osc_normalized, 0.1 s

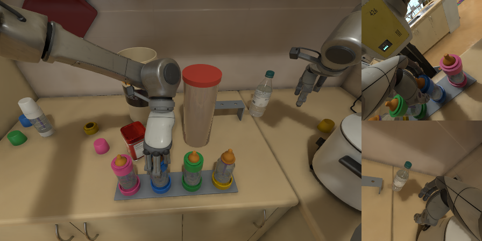R 505 -501 223, 1 0 -100, 71 -71 0, 46, tips 13 19 134, 26 82 135, 7 82 135, -11 44 71. L 428 -22 134, 0 0 -100, 96 -26 0, 48, tips 13 -18 134, 26 -82 135, 6 -82 135, -11 -43 66. Base. Head -13 42. Camera 135 -22 546, 72 -17 -67, -22 -97 0

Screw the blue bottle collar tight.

[0.000, 0.000, 0.000, 0.000, 0.000, 0.000, 0.11, 0.000, 0.000, 0.000, 0.000, 0.000, 0.000, 0.000, 0.000, 0.000, 0.000, 0.000, 0.000, 0.000, 0.000, 0.000, -0.003, 0.004, -0.265, 0.37, 0.000, 0.000, 0.000, 0.000, 0.000, 0.000, 0.000, 0.000, 0.000, 0.000, -0.003, -0.006, 0.000, 0.000, 0.000, 0.000, 0.000]
